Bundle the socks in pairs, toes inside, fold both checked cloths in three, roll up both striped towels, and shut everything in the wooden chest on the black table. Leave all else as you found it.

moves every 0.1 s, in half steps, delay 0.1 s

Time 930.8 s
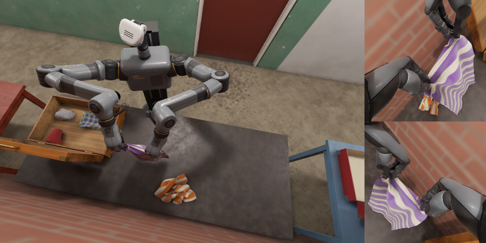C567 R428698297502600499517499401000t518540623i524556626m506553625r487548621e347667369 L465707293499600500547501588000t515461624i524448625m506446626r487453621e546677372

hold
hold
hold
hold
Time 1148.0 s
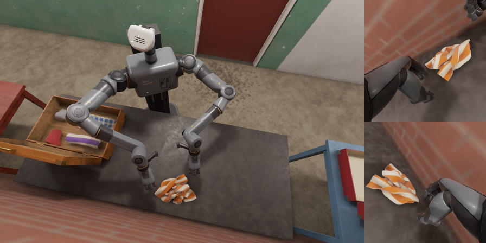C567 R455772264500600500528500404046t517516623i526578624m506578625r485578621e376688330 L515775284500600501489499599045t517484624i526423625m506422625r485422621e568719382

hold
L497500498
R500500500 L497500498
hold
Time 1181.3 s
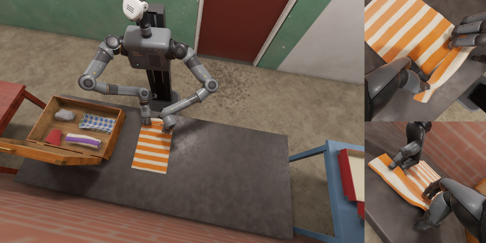C567 R438807375502599483509483402064t517505622i527585624m506585624r484585621e354724402 L474804366510572568533433566000t516460624i524449625m506448626r487452621e547734405

R499500507504500501500
R498498506t500502501
R499498504503500500500
R501500506503500500500
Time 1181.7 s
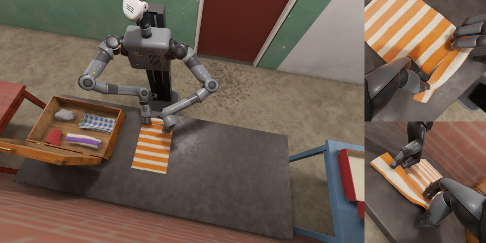C567 R438806377501599485509485402061t517508623i527585624m506585624r484585621e353724402 L474804366510572568533433566000t516460624i524449625m506448626r487452621e547734405

R501500506503500500500
R499500507503500500500e505494497
Re502492497
R500500503502500501500
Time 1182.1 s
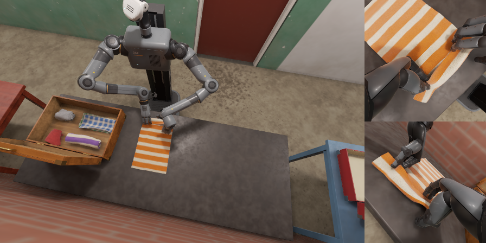C567 R438806378501599487509487401061t517508623i527585624m506585624r484585621e354723401 L474804366510572568533433566000t516460624i524449625m506448626r487452621e547734405

hold
hold
hold
L500498500t506463480i498523489m500512493r500498500
L498494499t503484492i500502498m500499497r499488501
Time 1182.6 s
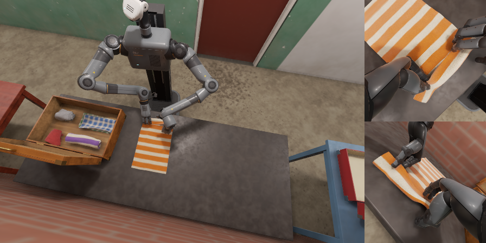C567 R438807378501599488509488401061t517508623i527585624m506585624r484585621e354723401 L474804366510572568533433566000t516460624i524449625m506448626r487452621e547734405

L500492497t501510499i501484501m500489498r498479501
L500492497t501520500i502480500m500483499r498477500
L499490494t501524500i502479499m500483499r499485499
L499488494t500516501i501488499m500486501
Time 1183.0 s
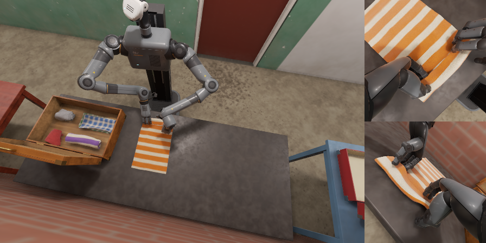C567 R438807378501599488509488401061t517508623i527585624m506585624r484585621e354723401 L474802365510572568533433566027t517475623i526431625m506433624r485430621e547734404

L498488493t500505500i500496499m500494500r500496500
L498488493m500498501r500499500
L499488494i500501500
L499488494t500499500
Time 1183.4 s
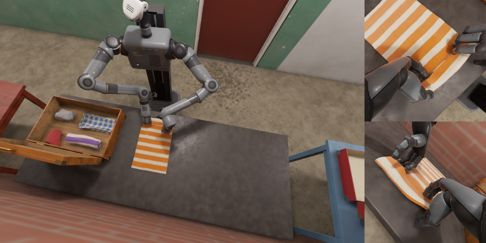C567 R438807378501599488509488401061t517508623i527585624m506585624r484585621e354723401 L473799363510572568533433566037t517480623i526426624m506427625r485427621e547733403

L501488496497500500500
L498488499492500501500
L500488500489500501500
L500488500489502504500
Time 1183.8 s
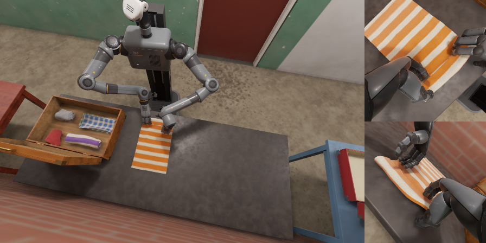C567 R438807378501599488509488401061t517508623i527585624m506585624r484585621e354723401 L473797363510576565534436569036t517480623i526427625m506427625r485427621e548732404

L500488500489502504500
L499488502490500503500
L500488500489500501500
L502488501489500501500
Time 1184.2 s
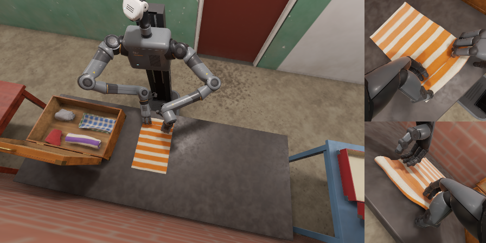C567 R438807378501599488509488401061t517508623i527585624m506585624r484585621e354723401 L473794362509581558535443574036t517480623i526427625m506427625r485427621e551730406

L502488501490500503500
L502490501488502503500
R500492500 L504492508480502502500
R499484502 L508492516473500504500
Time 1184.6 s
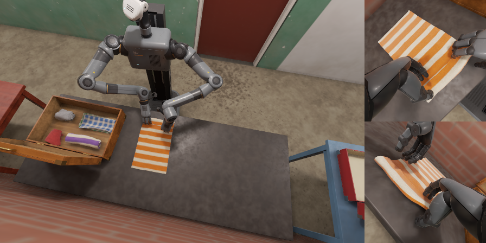C567 R438806378501599488509488401061t517508623i527585624m506585624r484585621e354723401 L474792363508587549537452579036t517480623i526427625m506427625r485427621e554729410

R499480502 L511492522471500505500
R500480500 L511494522469500506500
R500480500 L509494520469500506500
R500480500 L511496522471500505500
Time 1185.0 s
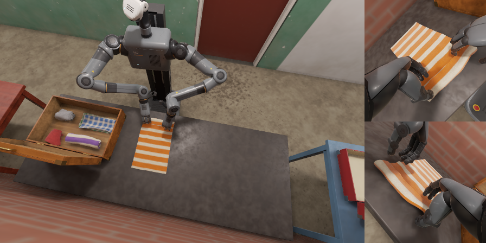C567 R438802378501599488509488401061t517508623i527585624m506585624r484585621e353720402 L476791366504596528538473588036t517480623i526427625m506427625r485427621e562726420

R502480501 L510498523472500503500
R505480504500502503500 L510502523473500504500
R506480502500504503500 L511504522473500504500e520490542
R506478502e509488492 L509504520476500504500e518500545
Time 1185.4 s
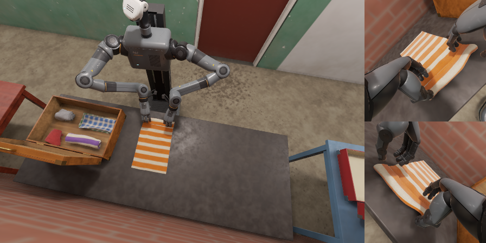C567 R438797379500599488508488401061t517508623i527585624m506585624r484585621e353719401 L478791370501600507539493592036t517480623i526427625m506427625r485427621e567724430

R503480502499504502500 L503504518479502504500e510544559
R503484502 L498504519481502505500e496600589
R503488502500502503500 L507504513483500502500e479624611
L513502506490496500500e478586582
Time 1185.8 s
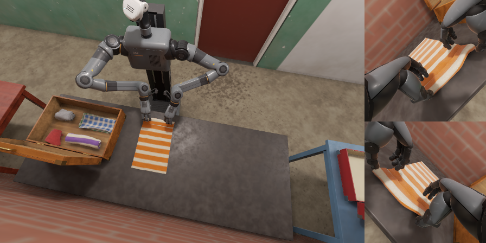C567 R439794379498599488506488401061t517508623i527585624m506585624r484585621e354717400 L478791373498600493540507591036t517480623i526427625m506427625r485427621e566741447

L510502500
hold
hold
hold
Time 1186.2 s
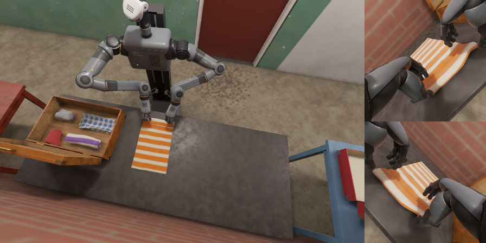C567 R439794379498599488506488401061t517508623i527585624m506585624r484585621e354717400 L479792373498600491538509592036t517480623i526427625m506427625r485427621e565745451

hold
R502498501
hold
hold
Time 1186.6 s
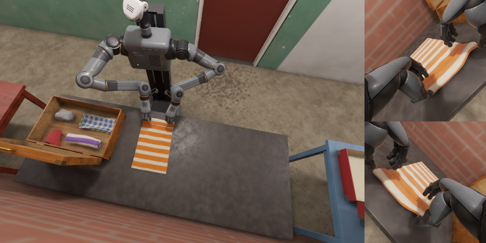C567 R439793379498599488506488401061t517508623i527585624m506585624r484585621e355717400 L479792373498600491538509592036t517480623i526427625m506427625r485427621e565745451

hold
R500502500t500501500i500499500r500499500 L499502502m500501500
R500514497497500498500t500507500i499493500m500494500r501494500 L499516502496500502500t500497500i500501500r500501500
R501530496495500496500t500513500i499488500m500488500r501488500 L498530499493500505500t500493499i500504499m500502499
R501536496495500496500i499489500m500488500r501489500 L498536499492498507500t500498500i500501500m500501500
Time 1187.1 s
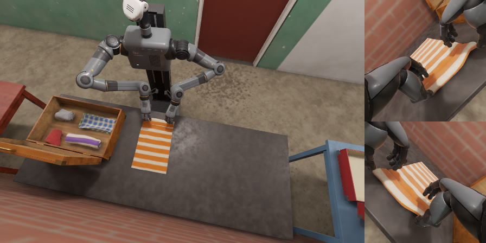C567 R439795379499599486506486401054t517511623i527581624m506582624r484582621e355719400 L479794373498599490538510592035t517478623i526427625m506428625r485427621e564746453

R501534496495500496500t500510500i500496500m500498500r500495500 L499534502492498507500t500501500
R500522497t500499500i500499500m500499500r500499500 L499522502
Rt500501500i500499500m500498500r500498500
Rt501511498i499492499m500494499r500498500
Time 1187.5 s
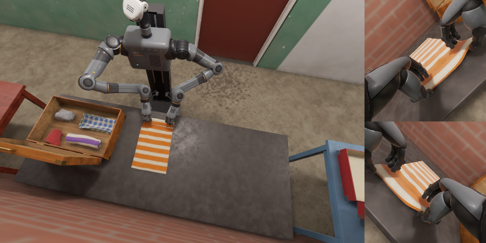C567 R440801378501599484505484401038t517520623i526574624m506575624r485574621e355723400 L479799373494599486537516592033t517478623i526428625m506428625r485428621e562749457

Rt500501500i500499500m500499500
Rt500507499i500496500m500498500 L500502500
R500506500t499495501i500503501m500501501 L500506500
R500512500e504502498 L500512500
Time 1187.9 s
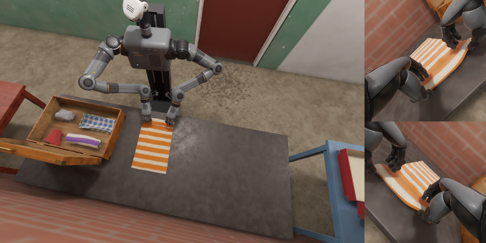C567 R440801378501599484505484401029t517526623i526570624m506572624r485572621e355723401 L479800373494599486537516592033t517478623i526428625m506428625r485428621e562750457

R500516500e504504498 L500516500
R500516500i500501500e504504498 L500516500
R500516500 L500516500
R500516500 L500516500
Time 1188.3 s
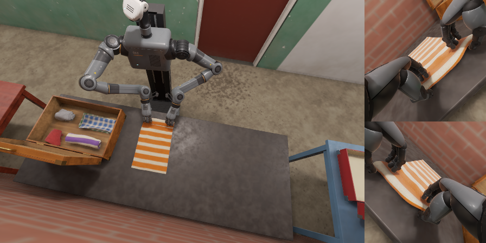C567 R440805378501599484506484401034t516522623i526572625m506572625r485572621e356724400 L479803373494599486537516592033t517478623i526428625m506428625r485428621e561751458

R500516500 L499516502
R500516500 L499514502
L500510500
hold
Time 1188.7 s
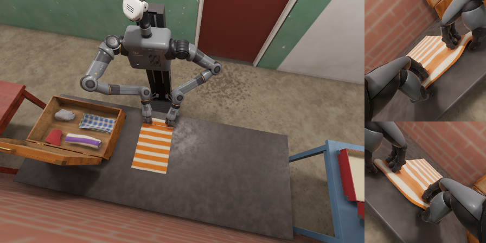C567 R440807378501599484506484401033t516522623i526572625m506572625r485572621e357726400 L478805373494599485537516591033t517478623i526428625m506428625r485428621e561752458

Rt501499501 Lm500499500
Rt501498501 Lt500501501
Rt501501501i500496500m500497500r500498500 Lt500499501i500503500m500503500r500503500
R498508496497500500500t501504500i499494500m500494500r500496500 L500508497497500500500t500497500i500505500m500505500r500505500
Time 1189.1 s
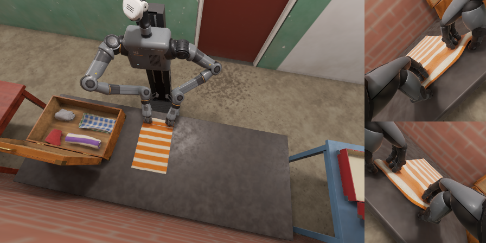C567 R440807378501599484506484401033t516523624i526571625m506572625r485572621e357726400 L478805373494599486537516592032t516477624i526428625m506428625r485428621e561752458

R499508494496500499500t501505500r500496500 L499508494496500502500t500496500m500505500
R499508492493500499500t501506500i499494500m500494500r500496500 L501510493495498503500t501494500i500505500m500505500r500505500
R499508489493500499500i499494500m500494500r500496500 L499510492492498504500t501495500i500505500m500505500r500505500
R499508489492502501500t500505500i499494500m500494500r500496500 L499510492492500504500t501495500i500505500m500505500r500505500
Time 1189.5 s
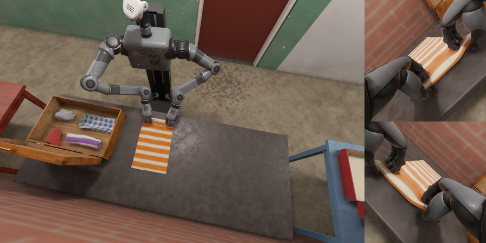C567 R440807377502598480506480402021t517527624i525564625m506564625r486567621e357726401 L478805372492598482536520591023t516474624i525434625m506435625r486434621e560753460

R500508490490502500500t500505500i499493500m500494500r500496500 L499510492492500504500t501495500i500505500m500505500r500505500
R499510492487500500500t500505500i499493500m500494500r500496500 L499510492489500504500i500505500m500505500r500505500
R499510492487500500500t501505500i499493500m500494500r500496500 L499512492486500504500t500495500i500505500m500505500r500505500
R498508493490502500500t500505500i499493499m500494499r500496500 L501512493489500504500t500496500i499505500m500505500r500505500
